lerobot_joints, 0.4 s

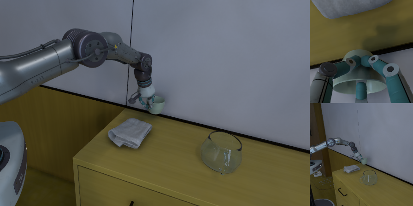R joints -23 61 50 46 -60, 596 232 835, 35 15 -93, 9 98 19, 1, tips 0 -7 122, 5 3 122, -7 4 123. Torso joints 531. Camera 229 -391 1180, 49 77 -41, 87 -48 13
{"j1.pos": -23.3, "j2.pos": 60.9, "j3.pos": 50.4, "j4.pos": 46.3, "j5.pos": -59.6, "grip.pos": 1, "thumb_x.pos": 0.0, "thumb_y.pos": -7.2, "thumb_z.pos": 121.9, "index_x.pos": 5.2, "index_y.pos": 3.0, "index_z.pos": 122.3, "middle_x.pos": -7.2, "middle_y.pos": 4.2, "middle_z.pos": 122.8, "t1.pos": 530.6}

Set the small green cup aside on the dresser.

{"j1.pos": -24.4, "j2.pos": 65.8, "j3.pos": 48.0, "j4.pos": 43.2, "j5.pos": -59.5, "grip.pos": 0, "thumb_x.pos": -1.0, "thumb_y.pos": -2.2, "thumb_z.pos": 118.9, "index_x.pos": -6.8, "index_y.pos": 2.0, "index_z.pos": 116.3, "middle_x.pos": 9.6, "middle_y.pos": -5.7, "middle_z.pos": 109.9, "t1.pos": 530.7}
